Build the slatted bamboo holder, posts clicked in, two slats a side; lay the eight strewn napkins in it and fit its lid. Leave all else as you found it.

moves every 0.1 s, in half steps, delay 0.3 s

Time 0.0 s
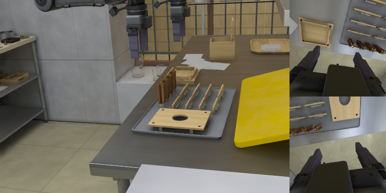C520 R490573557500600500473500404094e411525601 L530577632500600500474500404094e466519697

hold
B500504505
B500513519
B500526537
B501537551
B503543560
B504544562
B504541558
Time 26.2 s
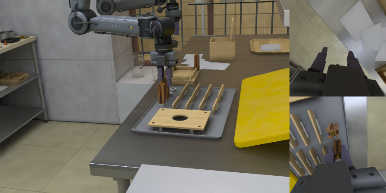C520 R511611590499600500406500533021e432553629 L533598767500600500541500409056e443552754

R505482599
R507494601502498500500
R508500604502498500500
R506502603500498500500
R507500601500496500500
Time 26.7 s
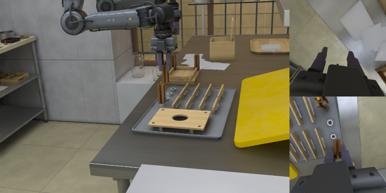C520 R513603612499600500405500532021e426552624 L532598767500600500541500409056e443552754

R507500599
R508504595502498500500
R506508585
R504510564
R502510541
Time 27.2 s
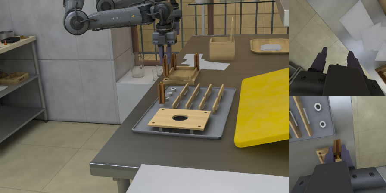C520 R515603639499600499404499529021e429552620 L533598767500600501541500409056e443552754

R500508518
R501502504
R502498500500498498500
hold
R500500500500500500500
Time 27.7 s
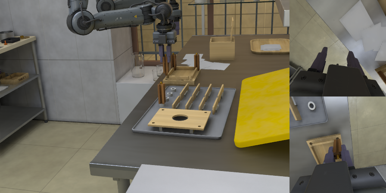C520 R515606649499600500404499529021e432552622 L532598767500600500541500409056e443552754

R500502498
R500510498
R498518500
R498518502
R498516502
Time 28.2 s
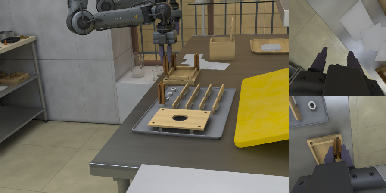C520 R515606649500600500404500529021e432552623 L533598767500600500541500409056e443552754

R500516500
R500518500
hold
R500504500
hold
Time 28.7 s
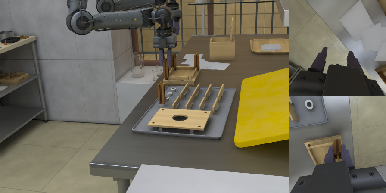C520 R515611649500600500404500529021e431553626 L533598767500600500541500409056e443552754

hold
R500506500
R498514500
R496518499
R494518499
hold
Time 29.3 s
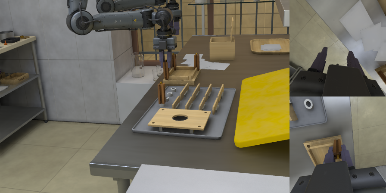C520 R515613649500600500404500529021e430553627 L533598767500600500541500409056e443552754

R492518498
hold
hold
R496508499
R500502500500500502518
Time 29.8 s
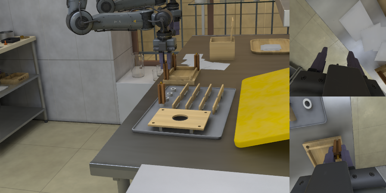C520 R515613649500600500404500529021e430553627 L533598767500600500541500409056e443552754

R500500500
hold
hold
R502494500
R500466498
R500438490
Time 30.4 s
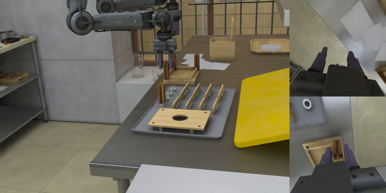C520 R515613649499600500404499529039e430553627 L532598767500600500541500409056e443552754

R496438456
R491452421
R487474402500502500500e464496497
R488490396e467498512
R488498394500502500500e477500514
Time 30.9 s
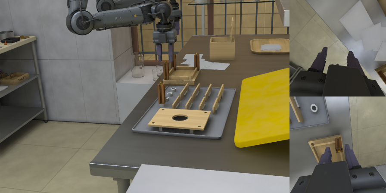C520 R515602643500600500404500529039e429552619 L533598767500600500541500409056e443552754

R489500392
R489500392
R486500393
R489500392498502500500
R488502394
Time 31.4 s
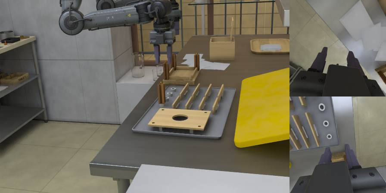C520 R511599614500600501405500530039e424552624 L533598767500600500541500409056e443553754

R489504398500502502500
R490508406500502502500
R493510429
R495512454
R498508479
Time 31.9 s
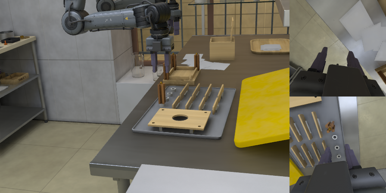C520 R508600585499600501405499531039e431553625 L532598767500600500541500409056e443553754

hold
hold
hold
R500526500
R500550500
